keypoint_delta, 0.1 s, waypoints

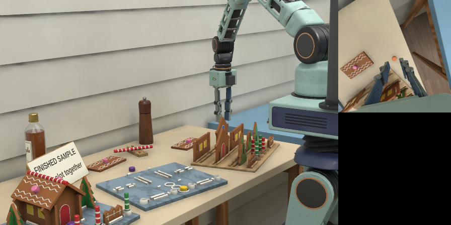R 200 465 2014, 0 100 0, 78 0 63, 35. Base. Camera 549, -1 22 98, 100 3 0

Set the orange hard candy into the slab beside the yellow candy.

R500509499499500503498499503 B500500500
